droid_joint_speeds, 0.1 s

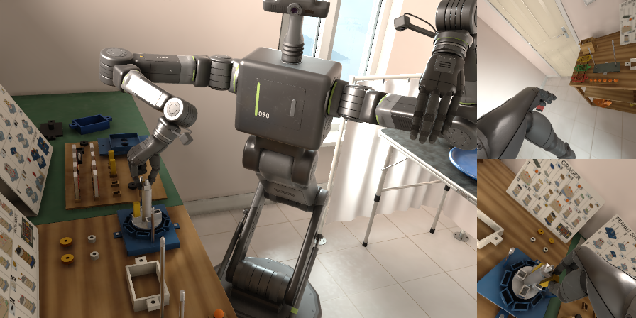R joints 101 51 -102 125 57 -98 115, 441 -239 140, 0 0 -100, 75 -66 0, 1, tips 15 35 124, 17 57 126, 7 45 63, -10 43 56, -22 42 51. L joints 111 62 -48 91 80 -115 24, 421 397 476, 0 0 -100, -100 0 0, 96, tips 15 12 123, 21 -106 124, 4 -106 125, -13 -107 122, -28 -104 102. Torso joints 274. Base. Camera 1345 381 816, -82 -32 -47, -40 91 8

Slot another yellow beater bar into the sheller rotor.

[-0.06, -0.03, -0.02, -0.03, -0.04, 0.01, 0.04, 1.00, 0.000, 0.000, 0.000, 0.000, 0.000, 0.000, 0.000, 0.000, 0.000, 0.000, 0.000, 0.000, 0.000, 0.000, 0.000, -0.01, 0.00, 0.00, -0.01, -0.01, 0.01, -0.01, 0.00, 0.000, 0.000, 0.000, 0.000, 0.000, 0.000, 0.000, 0.000, 0.000, 0.000, 0.000, 0.000, 0.000, 0.000, 0.000, 0.000, 0.000, 0.000, 0.00]
